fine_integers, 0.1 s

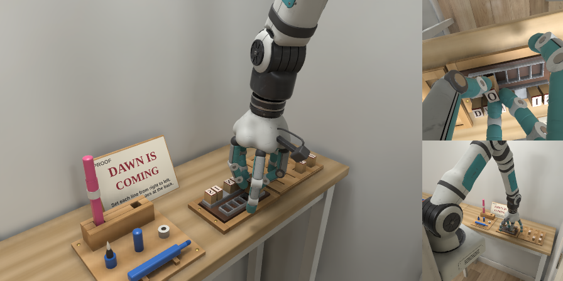R 561 27 56, 8 7 -99, 78 61 11, 14, tips 0 -16 146, 71 -23 149, 9 11 149, -6 13 147, -72 -23 151. Base. Camera 118 361 420, 78 -43 -45, -47 -88 1
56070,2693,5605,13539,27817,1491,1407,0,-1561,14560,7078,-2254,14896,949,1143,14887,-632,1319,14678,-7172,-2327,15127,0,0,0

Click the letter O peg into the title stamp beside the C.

56119,2668,5609,14092,27431,1429,0,0,543,13220,7112,-2276,14889,325,1050,14691,981,-1653,12104,-7208,-2350,15119,8,-1,1
